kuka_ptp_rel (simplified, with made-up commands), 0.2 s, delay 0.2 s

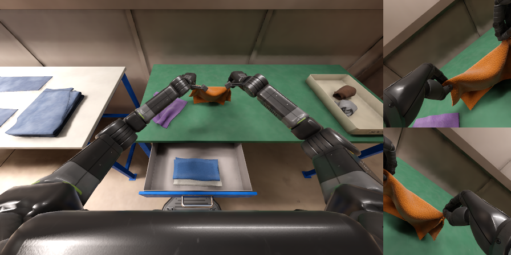R joints 55 37 -54 82 26 -43 43, 675 -215 957, 41 10 -91, 91 7 42, 0, tips 19 52 120, 19 58 127, 4 50 124, -12 48 122, -28 50 110. L joints 57 8 -56 66 10 -46 47, 688 -13 938, 40 -14 -91, -89 18 -42, 0, tips 19 -45 122, 16 -59 126, 3 -54 124, -12 -50 122, -28 -52 110. Torso joints 335. Base. Head 0 54. Camera 74 -2 1415, 57 0 -82, 0 -100 0

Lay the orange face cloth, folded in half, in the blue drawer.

R: PTP_REL {A1 -4.10, A2 1.31, A3 0.85, A4 3.96, A5 -3.59, A6 -1.07, A7 2.82}
R: GRIP(0.4)
L: PTP_REL {A1 -3.28, A2 1.67, A3 -0.81, A4 4.45, A5 -2.28, A6 -1.49, A7 2.13}
SET_torso({t1 -0.9})
